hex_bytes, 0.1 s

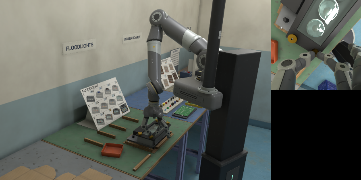R 127 716 1420, 1 100 1, 100 -1 4, 2, tips 0 -14 176, 30 94 176, 0 12 178, -30 94 176. Base. Camera 830, 1 31 95, 100 -4 0

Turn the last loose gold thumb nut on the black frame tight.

7F9802800817804AA6FFF800800800800800800800800800800800800800800800
